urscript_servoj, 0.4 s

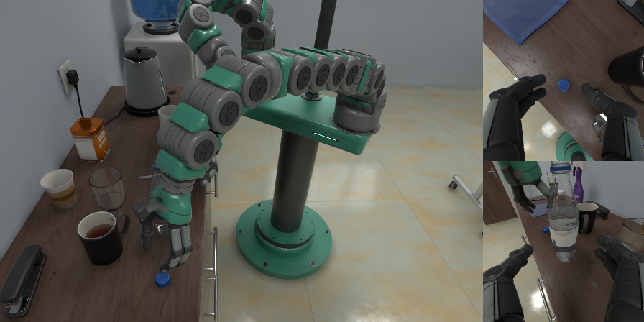R joints -21 10 29 35 -1 -23 38, 721 -39 110, 94 11 -32, 12 -99 0, 96, tips 0 -57 145, 12 57 147, -12 57 147. L joints -5 24 -3 3 1 25 91, 921 65 98, 39 -6 -92, -17 -98 0, 54, tips 0 36 145, 12 -35 146, -12 -35 146. Camera 1179 397 635, -68 -40 -61, -53 85 4
servoj([-0.3717, 0.1684, 0.5086, 0.6178, -0.0171, -0.3973, 0.6661]) # right
rq_move(60) # right
set_thumb([0.000, -0.057, 0.145]) # right
set_index([0.012, 0.057, 0.147]) # right
set_middle([-0.012, 0.057, 0.147]) # right
servoj([-0.0923, 0.4126, -0.0519, 0.0480, 0.0215, 0.4360, 1.5910]) # left
rq_move(146) # left
set_thumb([0.000, 0.036, 0.145]) # left
set_index([0.012, -0.035, 0.146]) # left
set_middle([-0.012, -0.035, 0.146]) # left

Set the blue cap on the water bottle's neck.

servoj([-0.4272, 0.2353, 0.5232, 0.5781, -0.3070, -0.4413, 0.8175]) # right
rq_move(78) # right
set_thumb([0.000, -0.055, 0.145]) # right
set_index([0.012, 0.053, 0.147]) # right
set_middle([-0.012, 0.053, 0.147]) # right
servoj([-0.0966, 0.4281, -0.0535, 0.0380, 0.0056, 0.4451, 1.5967]) # left
rq_move(145) # left
set_thumb([0.000, 0.037, 0.145]) # left
